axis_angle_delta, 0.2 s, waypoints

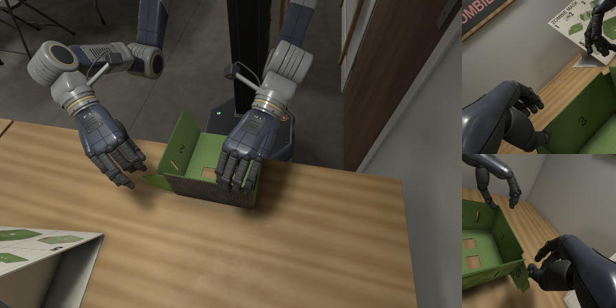R 655 -155 130, 8 29 -95, 77 59 25, 1, tips 28 50 120, 21 75 125, 4 55 125, -12 105 122, -27 100 104. L 676 60 139, 40 -17 -90, -83 35 -43, 36, tips 15 -22 124, 21 -72 125, 4 -72 125, -12 -73 122, -27 -75 109. Base. Camera 921 129 601, -54 -15 -83, -16 99 -7

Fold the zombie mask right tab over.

right position: 0.0 0.0 0.0; gripper: 0.1; thumb: 0.0 0.0 0.0; index: 0.0 0.1 0.0; middle: 0.0 0.0 0.0; ring: 0.0 0.1 0.0; little: -0.1 0.4 -0.2
left gripper: 3.6; thumb: 0.0 0.0 0.0; index: 0.0 0.0 0.0; middle: 0.0 0.0 0.0; ring: 0.0 0.0 0.0; little: 0.0 0.0 0.0
base: 0.0 0.0 0.0
